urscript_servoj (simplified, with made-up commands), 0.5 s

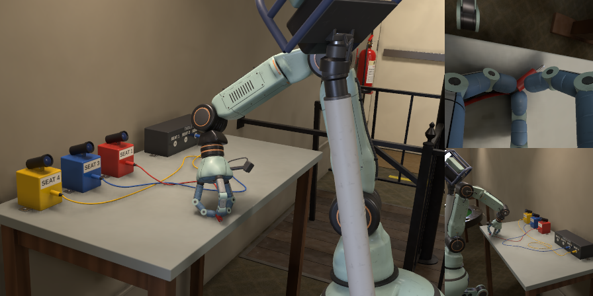R joints -9 -4 119 23 71 -77, 289 143 825, -34 36 -87, 32 91 25, 10, tips 0 -12 133, 13 7 132, -11 6 133. Torso joints 27. Base. Camera -238 1186 1336, 43 -86 -27, -88 -46 5
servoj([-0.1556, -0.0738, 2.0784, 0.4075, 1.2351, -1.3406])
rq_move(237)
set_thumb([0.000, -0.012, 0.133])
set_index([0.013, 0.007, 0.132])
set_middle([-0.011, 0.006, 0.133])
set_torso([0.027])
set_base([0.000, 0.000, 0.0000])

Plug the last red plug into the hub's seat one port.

servoj([-0.1576, -0.0785, 2.0787, 0.4067, 1.2376, -1.3363])
rq_move(255)
set_thumb([0.000, -0.008, 0.131])
set_index([0.009, 0.006, 0.130])
set_middle([-0.006, 0.003, 0.130])
